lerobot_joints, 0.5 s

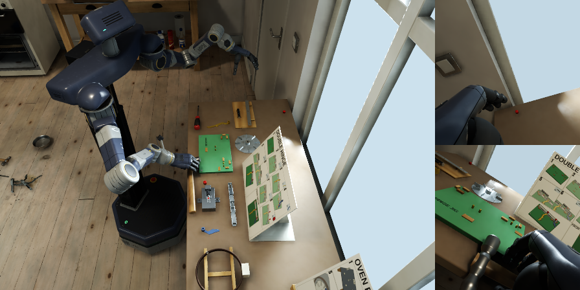R joints 41 75 -143 117 -20 -49 117, 365 -50 878, 13 24 -96, 87 43 23, 35, tips 15 22 124, 21 71 125, 4 72 125, -12 72 122, -27 75 110. L joints 76 65 -47 107 52 -91 44, 487 420 1173, 28 -21 -93, -82 -56 -12, 96, tips 15 12 123, 21 -106 124, 4 -106 125, -13 -107 122, -28 -104 102. Torso joints 651. Base. Camera 841 -892 2077, -24 63 -74, 93 36 0
{"right_j1.pos": 41.0, "right_j2.pos": 75.1, "right_j3.pos": -143.0, "right_j4.pos": 116.9, "right_j5.pos": -20.3, "right_j6.pos": -49.1, "right_j7.pos": 117.0, "right_grip.pos": 36, "right_thumb_x.pos": 15.0, "right_thumb_y.pos": 22.1, "right_thumb_z.pos": 124.0, "right_index_x.pos": 21.1, "right_index_y.pos": 71.4, "right_index_z.pos": 125.2, "right_middle_x.pos": 4.0, "right_middle_y.pos": 72.1, "right_middle_z.pos": 125.1, "right_ring_x.pos": -12.5, "right_ring_y.pos": 71.9, "right_ring_z.pos": 122.0, "right_little_x.pos": -27.4, "right_little_y.pos": 74.7, "right_little_z.pos": 109.7, "left_j1.pos": 76.3, "left_j2.pos": 64.6, "left_j3.pos": -46.7, "left_j4.pos": 106.5, "left_j5.pos": 52.2, "left_j6.pos": -90.8, "left_j7.pos": 44.0, "left_grip.pos": 100, "left_thumb_x.pos": 15.0, "left_thumb_y.pos": 12.0, "left_thumb_z.pos": 123.1, "left_index_x.pos": 21.1, "left_index_y.pos": -105.6, "left_index_z.pos": 124.2, "left_middle_x.pos": 4.0, "left_middle_y.pos": -106.2, "left_middle_z.pos": 125.3, "left_ring_x.pos": -12.6, "left_ring_y.pos": -106.9, "left_ring_z.pos": 121.5, "left_little_x.pos": -28.1, "left_little_y.pos": -104.4, "left_little_z.pos": 102.2, "t1.pos": 650.6, "forward.pos": 0.0, "left.pos": 0.0, "turn_left.pos": 0.0}

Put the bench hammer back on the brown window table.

{"right_j1.pos": 40.9, "right_j2.pos": 73.9, "right_j3.pos": -143.1, "right_j4.pos": 115.5, "right_j5.pos": -21.1, "right_j6.pos": -48.5, "right_j7.pos": 117.2, "right_grip.pos": 36, "right_thumb_x.pos": 14.9, "right_thumb_y.pos": 21.6, "right_thumb_z.pos": 123.7, "right_index_x.pos": 21.1, "right_index_y.pos": 70.9, "right_index_z.pos": 125.0, "right_middle_x.pos": 4.0, "right_middle_y.pos": 72.2, "right_middle_z.pos": 125.0, "right_ring_x.pos": -12.5, "right_ring_y.pos": 71.9, "right_ring_z.pos": 121.9, "right_little_x.pos": -27.4, "right_little_y.pos": 74.9, "right_little_z.pos": 109.7, "left_j1.pos": 76.3, "left_j2.pos": 64.5, "left_j3.pos": -46.7, "left_j4.pos": 106.5, "left_j5.pos": 52.2, "left_j6.pos": -90.8, "left_j7.pos": 44.0, "left_grip.pos": 100, "left_thumb_x.pos": 15.0, "left_thumb_y.pos": 12.0, "left_thumb_z.pos": 123.1, "left_index_x.pos": 21.1, "left_index_y.pos": -105.6, "left_index_z.pos": 124.2, "left_middle_x.pos": 4.0, "left_middle_y.pos": -106.2, "left_middle_z.pos": 125.3, "left_ring_x.pos": -12.6, "left_ring_y.pos": -106.9, "left_ring_z.pos": 121.5, "left_little_x.pos": -28.2, "left_little_y.pos": -104.4, "left_little_z.pos": 102.2, "t1.pos": 650.6, "forward.pos": 0.1, "left.pos": 0.1, "turn_left.pos": 0.0}
